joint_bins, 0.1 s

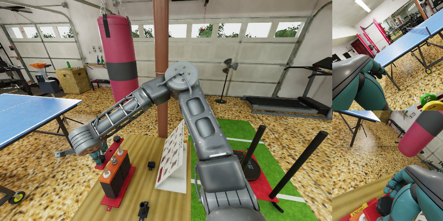R joints -22 133 11 115 83 -69 111, 500 -442 335, 1 0 -100, 41 -91 0, 48, tips 14 15 124, 24 78 125, 7 77 125, -10 41 61. L joints -9 76 18 137 45 -61 48, 499 341 366, 39 -1 -92, -92 0 -39, 96, tips 15 12 123, 21 -106 124, 4 -106 125, -13 -107 122. Torso joints 372. Base. Head -85 30. Camera 168 -90 801, 7 -86 -50, -100 -9 0

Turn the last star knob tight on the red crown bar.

128 127 128 126 128 128 126 139 128 124 128 128 132 128 128 132 128 128 128 128 128 128 128 128 128 128 128 255 128 128 128 128 128 128 128 128 128 128 128 128 128 128 128 128 128 128
